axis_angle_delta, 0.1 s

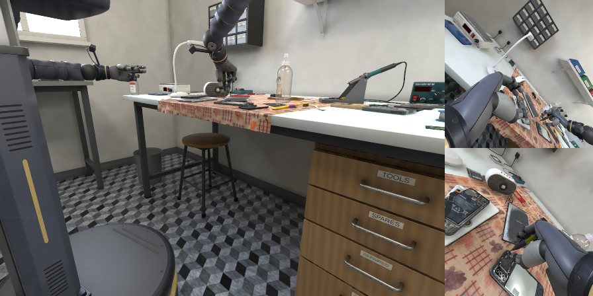R 581 -159 817, 15 2 -99, 98 12 16, 22, tips 15 28 124, 24 66 126, 6 66 125, -10 40 66, -21 39 60. L 470 229 905, 29 -96 0, -96 -29 0, 35, tips 15 -22 124, 24 -72 125, 6 -72 125, -10 -40 66, -22 -39 59. Base. Camera -283 -670 856, 82 49 -29, 52 -86 0

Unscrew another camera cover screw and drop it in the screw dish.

right position: -0.2 0.1 -0.8; rotation: -0.01 0.03 -1.00 20.5; gripper: 2.3; thumb: 0.0 0.0 0.1; index: 0.0 0.0 0.0; middle: 0.0 0.0 0.0; ring: 0.0 0.0 0.0; little: 0.1 0.0 0.0
left position: 0.1 0.0 -0.1; rotation: 0.06 1.00 -0.08 0.1; gripper: 3.5; thumb: 0.0 0.0 0.0; index: 0.0 0.0 0.0; middle: 0.0 0.0 0.0; ring: 0.0 0.0 0.0; little: 0.0 0.0 -0.1
base: 0.0 0.0 0.0
